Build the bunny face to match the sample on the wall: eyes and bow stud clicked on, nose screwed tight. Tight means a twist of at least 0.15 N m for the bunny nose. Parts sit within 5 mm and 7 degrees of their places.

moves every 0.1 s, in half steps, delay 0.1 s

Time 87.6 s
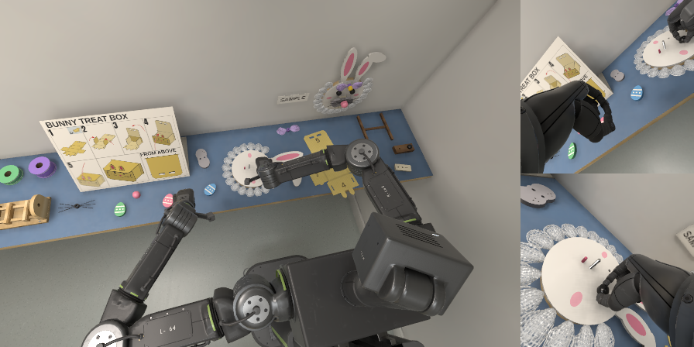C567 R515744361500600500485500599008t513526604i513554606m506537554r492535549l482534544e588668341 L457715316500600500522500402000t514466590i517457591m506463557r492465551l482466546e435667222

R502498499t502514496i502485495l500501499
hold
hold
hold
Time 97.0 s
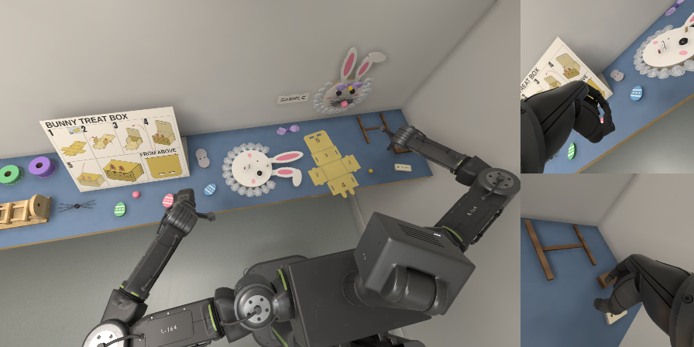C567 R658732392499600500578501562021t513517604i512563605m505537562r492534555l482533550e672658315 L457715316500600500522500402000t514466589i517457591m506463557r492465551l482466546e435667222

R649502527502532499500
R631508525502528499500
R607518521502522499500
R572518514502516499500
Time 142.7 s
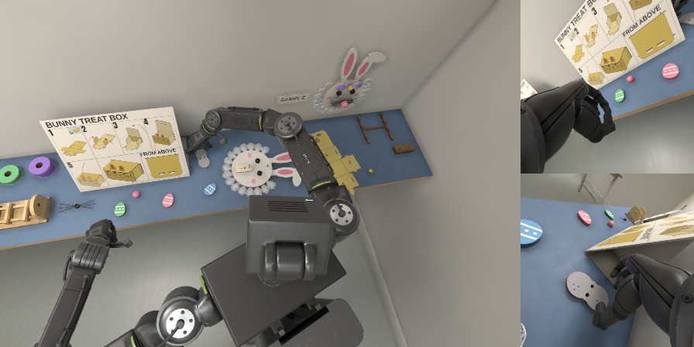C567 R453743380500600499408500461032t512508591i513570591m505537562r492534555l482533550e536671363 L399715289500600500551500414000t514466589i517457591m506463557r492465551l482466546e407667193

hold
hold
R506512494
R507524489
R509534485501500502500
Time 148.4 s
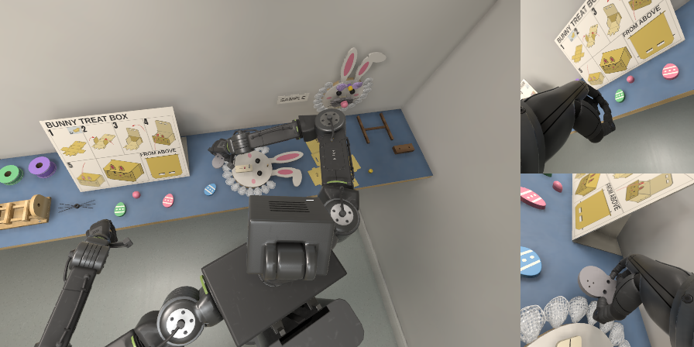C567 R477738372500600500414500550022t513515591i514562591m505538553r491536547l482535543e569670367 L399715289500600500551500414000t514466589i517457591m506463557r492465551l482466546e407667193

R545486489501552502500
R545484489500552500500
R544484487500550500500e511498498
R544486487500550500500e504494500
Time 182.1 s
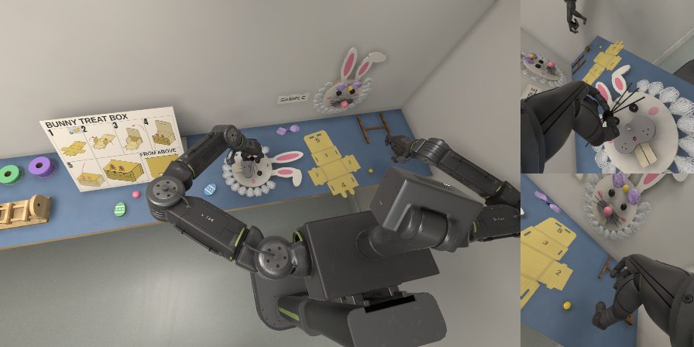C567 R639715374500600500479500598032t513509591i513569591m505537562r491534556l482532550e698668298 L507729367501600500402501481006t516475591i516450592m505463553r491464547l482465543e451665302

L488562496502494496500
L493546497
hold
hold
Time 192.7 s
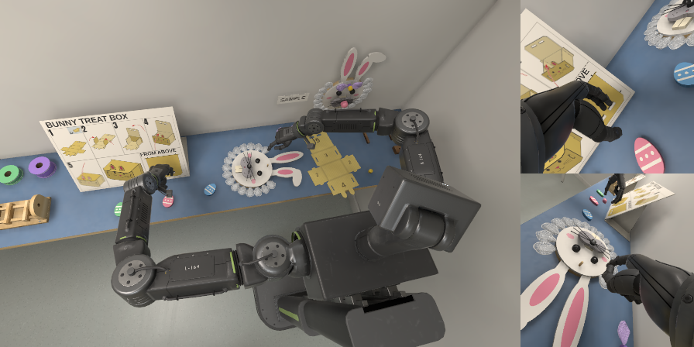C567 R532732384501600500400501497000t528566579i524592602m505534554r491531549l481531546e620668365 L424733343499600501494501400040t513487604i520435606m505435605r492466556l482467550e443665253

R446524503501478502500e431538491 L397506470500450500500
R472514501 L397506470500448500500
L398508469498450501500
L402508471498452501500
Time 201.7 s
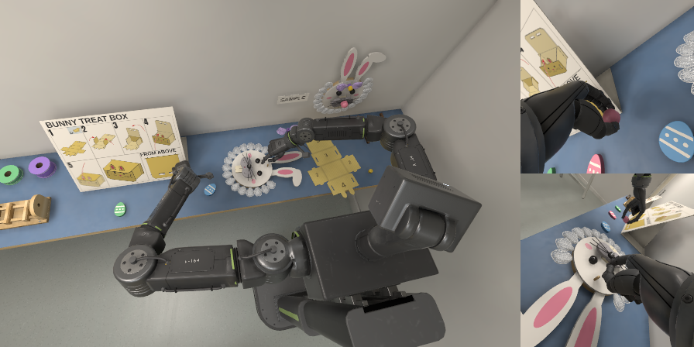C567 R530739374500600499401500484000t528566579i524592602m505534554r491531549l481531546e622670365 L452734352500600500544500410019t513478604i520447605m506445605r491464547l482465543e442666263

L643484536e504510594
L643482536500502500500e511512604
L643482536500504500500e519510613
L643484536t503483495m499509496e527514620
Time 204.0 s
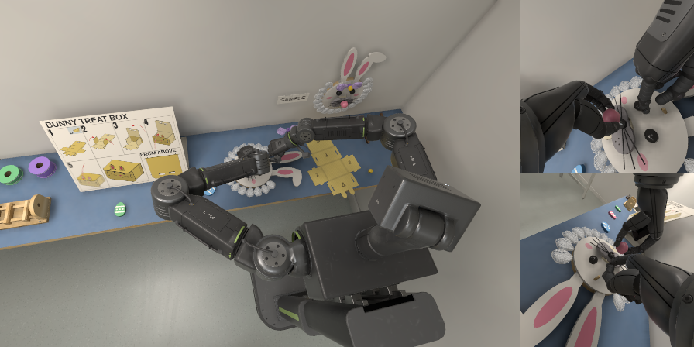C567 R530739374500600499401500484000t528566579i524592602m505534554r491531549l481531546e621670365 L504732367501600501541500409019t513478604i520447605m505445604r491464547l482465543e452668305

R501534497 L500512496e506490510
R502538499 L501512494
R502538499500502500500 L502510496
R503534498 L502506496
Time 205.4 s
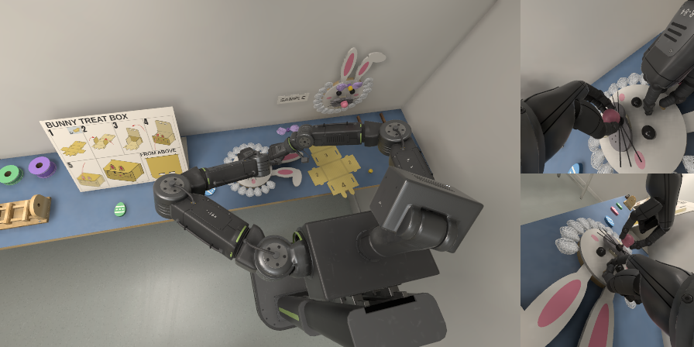C567 R531747374497600499401497485000t528566579i525594601m505534554r491531549l481531546e621676364 L505735367500600500541500409019t512478604i520447605m505445605r491464547l482465543e453667306

hold
Rt500499501
Ri499494503 L498500501
Ri499493503
hold
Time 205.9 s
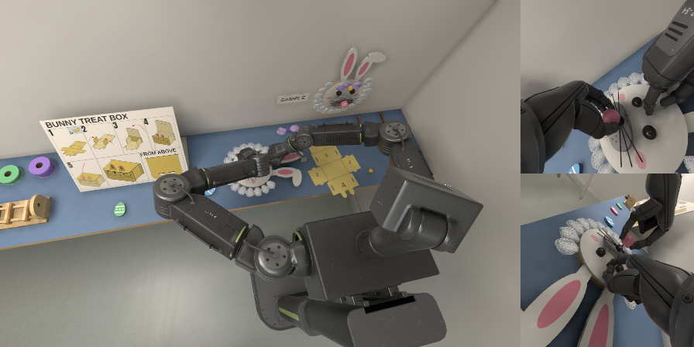C567 R531747374497600499401496485000t527565579i525594602m505534554r491531549l481531546e621676364 L504735367500600500541500409019t512478604i520447605m505445605r491464547l482465543e453667306

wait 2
R501512497t501500501 L501502497
Ri498493502 L502506499
L502508499502500499500
Ri498492503 L502508499
Rt500500501i498492503 L500508500
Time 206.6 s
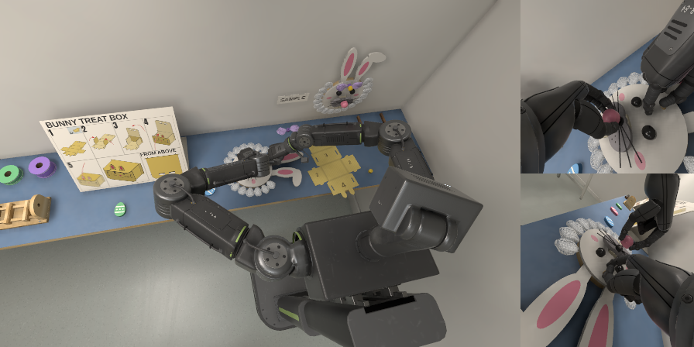C567 R530747374497600499401497485000t528566579i524594601m505534554r491531549l481531546e621676364 L504736367500600500541500409019t512478604i520447605m505445605r491464547l482465543e453668306

L499510498
L500510500
Ri498491503 L500510500
hold
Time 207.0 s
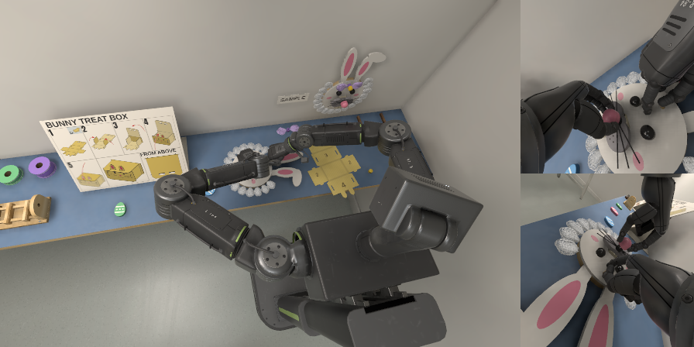C567 R530747374497600499401497485000t527566579i524593602m505534554r491531549l481531546e621676364 L504737367500600501541501409019t512478604i520447605m505445605r491464547l482465543e453669306

hold
Lt502482495m500508497
hold
Ri499490503
Rt500499501
Lt502481494
L499502498
Ri499490503 L499502498500506500500
L499502498500542500500
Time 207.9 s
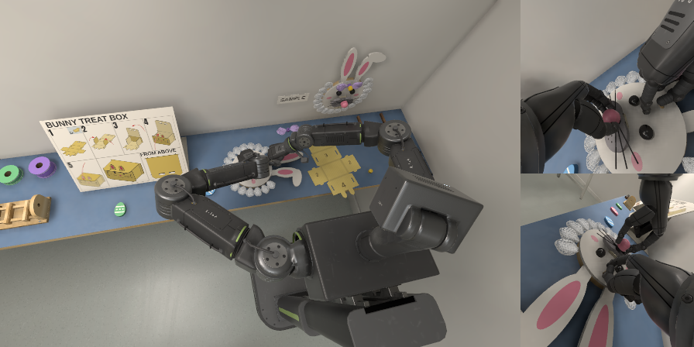C567 R530747374497600499401497485000t527566579i524593602m505534554r491531549l481531546e621676364 L505738367500600501541501409019t512478604i520447605m505445605r491464547l482465543e453669306

Rt501499501 L499502498498584501500e469476451
Ri499489503 L499502498499618503500
L499502498498632501500
Rt500499501e488500500 L499502498500624500500e485450472
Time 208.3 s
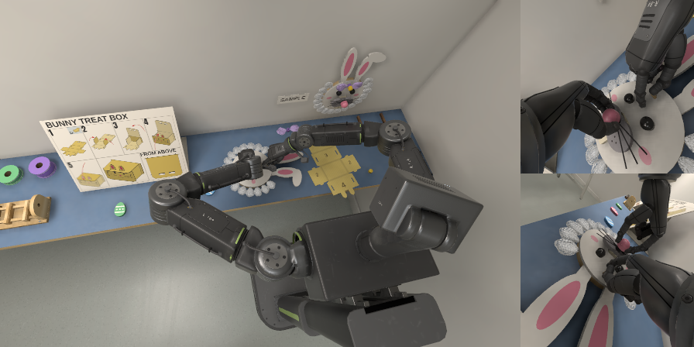C567 R530747374497600499401496485000t528566579i524593602m505534554r491531549l481531546e621676364 L505738367499600500500500400019t513478604i520447605m505445605r491464547l482465543e449665299

L499502498502610499500
L497502499503596498500
L497500502502588499500e513462520
L496500505502584499500e505508511
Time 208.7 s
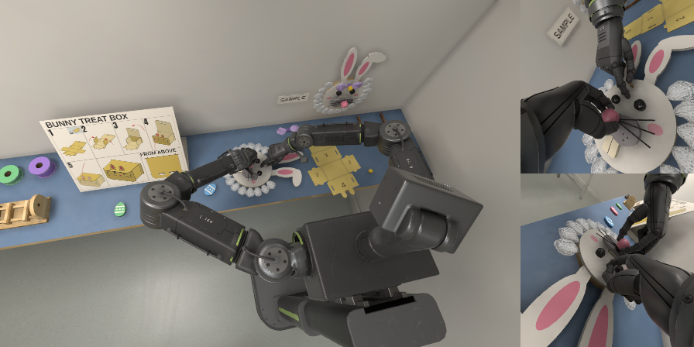C567 R530747374497600499401497485000t528565579i524592602m505534554r491531549l481531546e621676364 L505738366499600500448499414019t513477604i520447605m505445605r491464547l482465543e449659298

Ri498489503e488500500 L496500505502582499500t501483495i499510497m500510497e499548503
L498500504502590499500
L498500501501608497500
L501500502499626498500
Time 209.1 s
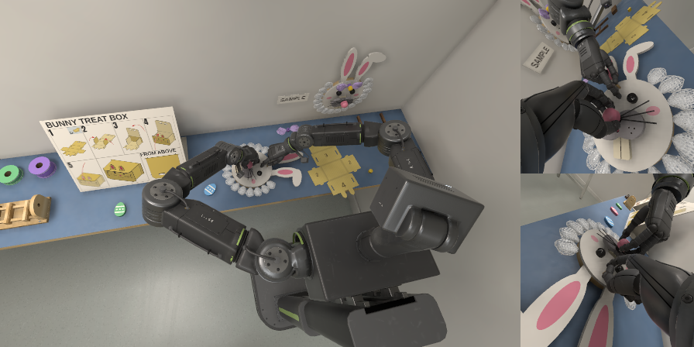C567 R530747374497600499401497485000t528565579i524593602m505534554r491531549l481531546e621676364 L504738367498600501413498451019t515477604i521446606m505445605r491464547l482465543e450664300

L501500502498638497500t497483494i497511496m500509496
L501500502500626496500t498490497i498507498m500506498e552520576
L501500502500588496500t500498500i500501500m500501500
Lt500501500i501499500m500499500
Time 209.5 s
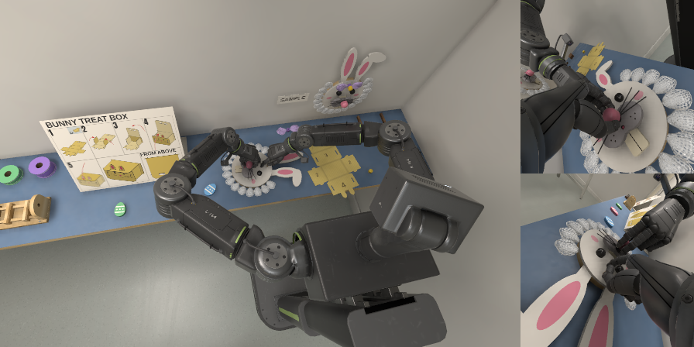C567 R530747374497600499401497485000t528565579i524593602m505534554r491531549l481531546e621676364 L504738367498600501400498509019t515477604i520446605m505445605r491464547l482465543e454668308

Ri499488504 L501500502500520500500t500501500i501499500m500498500
Lt499502500i500498500m500498500
Rt499500501 Lt499502500i500498500m500497500
Lt498505500i499493500m500495500r500501502l500500501
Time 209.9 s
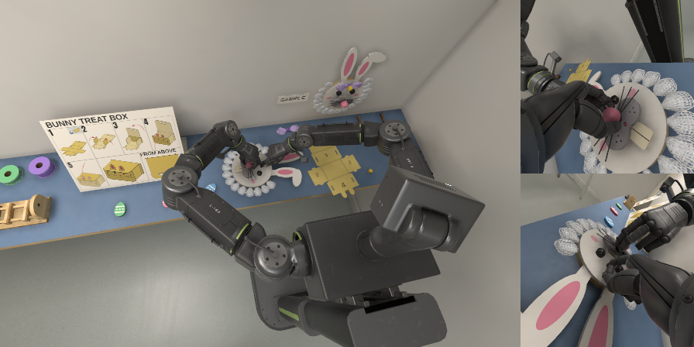C567 R530747374497600499401496485000t528565579i524592602m505534554r491531549l481531546e621676364 L504738367500600501404500529023t516479604i522443606m505443605r491464547l482465543e457668312

Li499495499m500496500r500501503l501502503
L502500499500484500500t498502500r501503504l500502504
L502500499500440500500i499500500r500501505l500501502
L499500498500396500500l500500501e455484436
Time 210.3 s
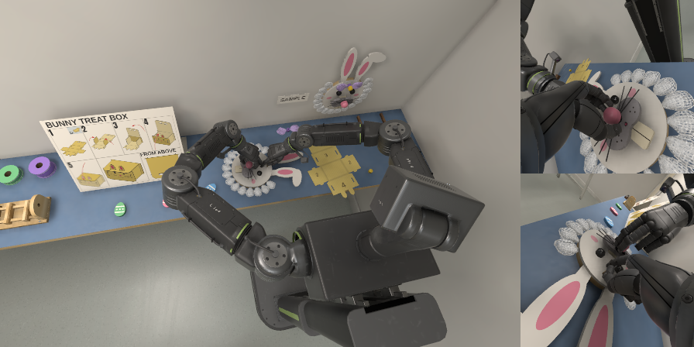C567 R530747374496600499401496485000t527566579i524592602m505534554r491531549l481531546e621676364 L504738367500600501404499528032t514483604i521438605m505438605r491466550l482467546e457668312

L499500498502364499500t499500500l501500501
Rt500499501e487500501 L499498498502356499500m501500500r500500502e459452434
L502498499502368496500l500500501
Rt501499501 L505496497503384493500r500500502l500500501e481462465
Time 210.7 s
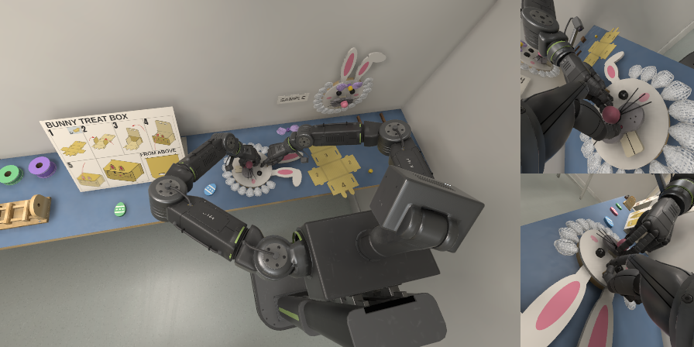C567 R530747374496600499401496485000t527566580i524592602m505534554r491531549l481531546e621676364 L503739367496600500409496459032t513483604i520438606m505438605r491466554l482467547e450662301

Ri499489503 L508496495503394493500l500500501e483502466
Rt501500500e491504501 L508496495503390493500l500500501e485544465
L506496499504378495500l500500501
L501494506506364499500l500500502
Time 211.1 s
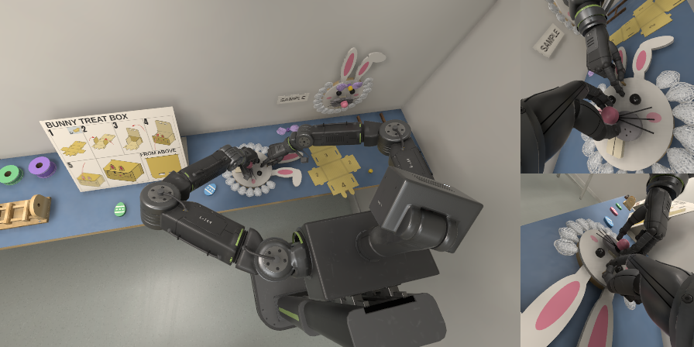C567 R530747374496600499401496485000t528565579i524592602m505534554r491531549l481531546e621676364 L505739366498600498447497415032t513483604i520438606m506438605r491466555l482467549e448665295

L498494508509352499500e519548535
L500494507509356499500
Ri498489502 L501494506507368500500e543520577
L504498502504384500500e560474600
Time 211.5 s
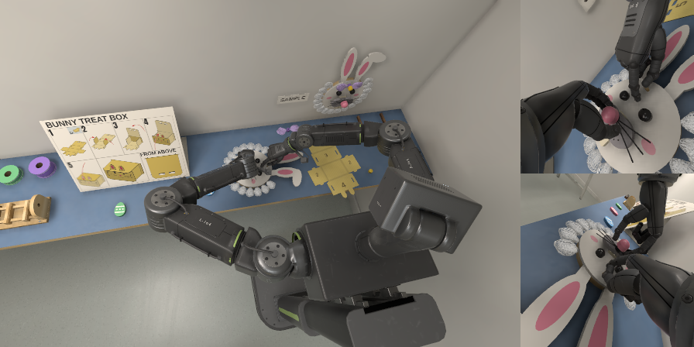C567 R530747374497600499401496485000t528565579i524592602m505534554r491531549l481531546e621676364 L504739366500600499509499400032t513483604i520438606m506438605r491466555l482467550e450670299

L501498502504416502500e552450588
Ri498488503
Rt499500500
hold
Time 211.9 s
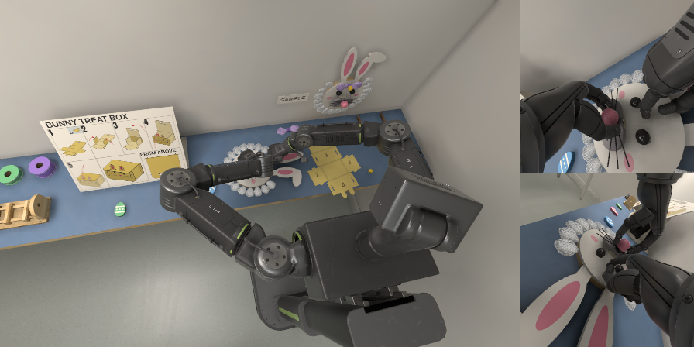C567 R530747374497600499401497485000t528566579i524593601m505534554r491531549l481531546e621676364 L505738367501600502557501418032t513483604i520438606m506438605r491466555l482467550e457667311

Rt499499501
hold
Ri499487504 Lt500498500i500503500m500502500
Rt501500500 L500498500497500499500t500495500i500506500m500505500e502492503
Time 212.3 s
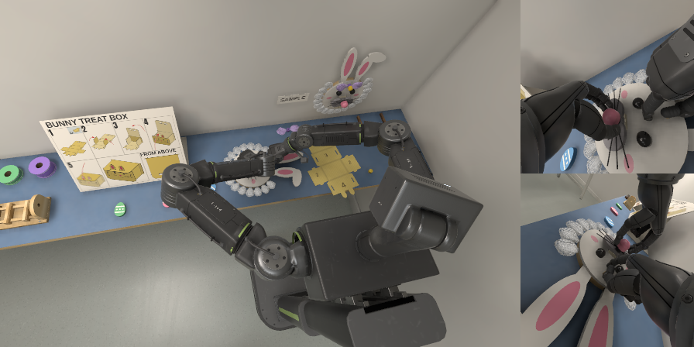C567 R530747374497600499401497485000t527566579i524592601m505534554r491531549l481531546e621676364 L504738367500600502560502420032t513483604i520438606m506438605r491466555l482467550e457665313

L499494498496498500500i500506500e505480508
Lt500496500i500506500m500505500
L499496498497500499500t500501500i500506500m500505500
Ri498487504 L502498499m500505500
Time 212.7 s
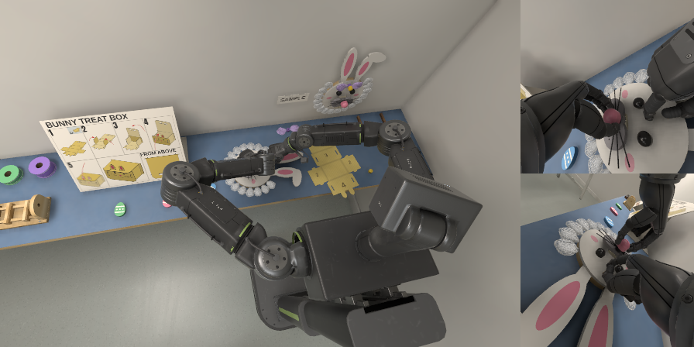C567 R530747374496600499401496485000t528566579i524592602m505534554r491531549l481531546e621676364 L504738367500600500560500420023t513480605i520445606m506444605r491466555l482467550e458663313

L502498499500506500500t500496499i500503499m500501499
L502498499500542500500t501487497i499506498m499503498r500500498l501500498
Ri498488504 L502500499499586498500t501480495i498509497m499506497e461482444
L501498497499624498500t501479494i498510497m499509497r500500497
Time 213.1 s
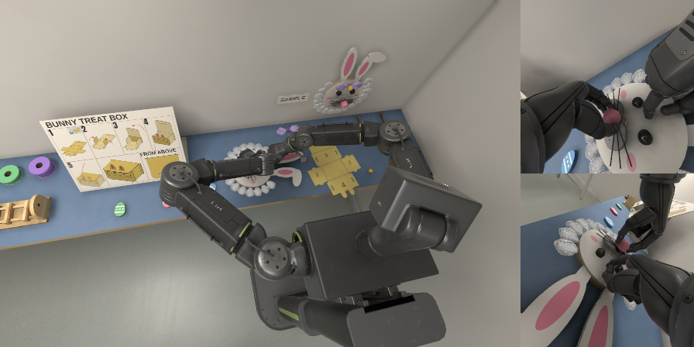C567 R530747374496600499401496485000t528566579i524592602m505534554r491531549l481531546e621676364 L504738367500600499552499414021t513479604i520446606m505445605r491466555l482467549e457663313

L501498497499642498500i498511496m500509497l501500498e450490416
Re488498500 L498498497499644498500r500500498e458494425
L499498498501638497500r500500498l501500498
Ri499489503 L499498498502626496500r500500498l500500498e498462489
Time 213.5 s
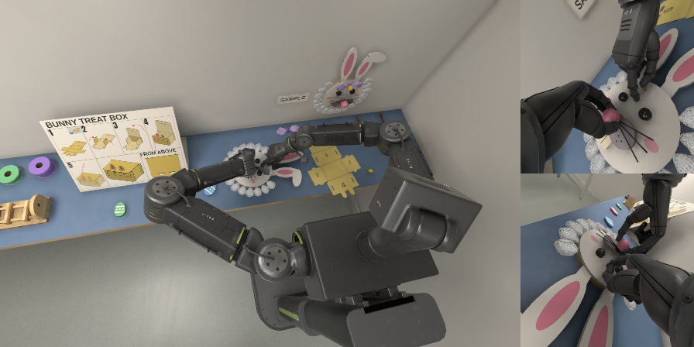C567 R530747374496600499401496485000t528566579i524592602m505534554r491531549l481531546e621676364 L505738366499600496473496404019t513477604i520446606m505444605r492466552l483467547e449660299

Ri498489503 L498498501504610495500e506470506
L498496504504596495500t502483494i498512496m500511496r500500498l500500498e501506506
L498496504504592495500e498546504
L498498504502606496500
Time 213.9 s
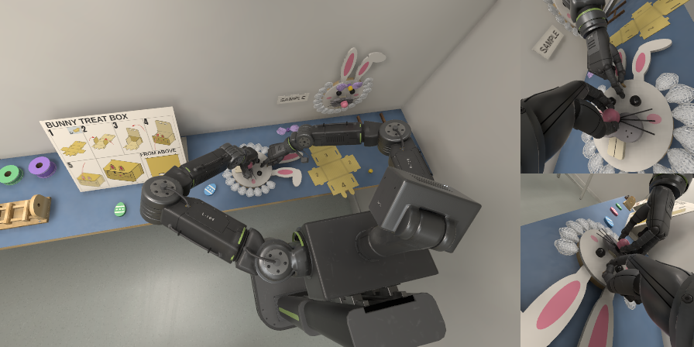C567 R530747374496600499401496485000t528566579i524593602m505534554r491531549l481531546e621676365 L504738366498600498430497429020t513477604i520446605m505445605r492466550l482467545e450657299

L498498501501628494500t500482494r500499498l500499499
L501496502500644493500
Ri499488503 L501496502500648493500t499486496i499511497m499508497e553540582
L501496502500614493500t499495499i500504499m500503499r500500501
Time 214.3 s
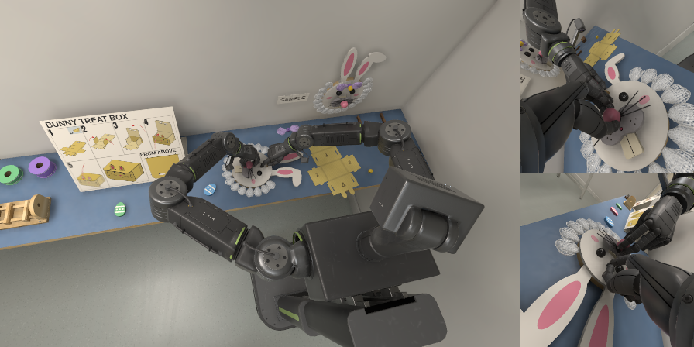C567 R530747374497600499401496485000t528566579i524593602m505534554r491531549l481531546e621676364 L504738367498600499400498497019t515477604i520445606m505445605r492466548l482466544e453667306

Ri499487503 L503496501500570496500t500501500i500499500m500499500l500501501
Lt500501500r500501501
Lt500502500i499498500m500498500
Lt499502500i499498500m500498500
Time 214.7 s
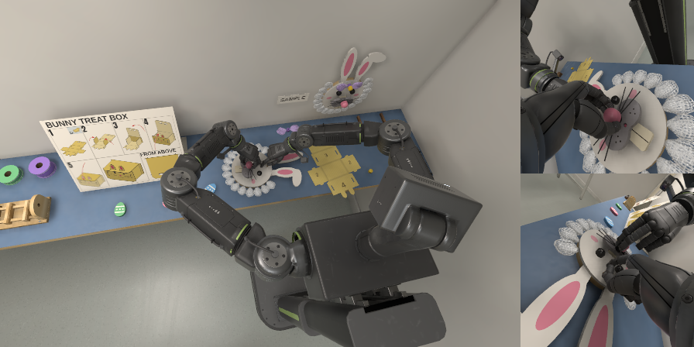C567 R530747374496600499401496485000t528566579i524592602m505534554r491531549l481531546e621676364 L504738367500600500403500526023t515479604i520443606m505443605r492466549l482467545e457669311

Lt499504500i500494500m500495500r500500501
Ri498487504 Lt498504500m500496500r500500503l500500501
L500500500500494500500t498502500i500497500
Ri498487504 L500500500500458500500l500500503
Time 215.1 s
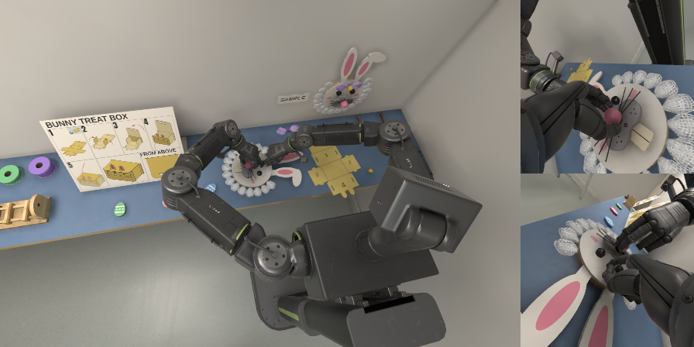C567 R530747374496600499401496485000t528566579i524592602m505534554r491531549l481531546e621676364 L504737367500600499404500527032t514483604i520438606m505439605r492467551l482467545e457669312

L499500498500414500500r500500502e463486448
Ri498487504 L499500498501376502500l501500503
L499500498501358502500r500500502
L502498499502362499500
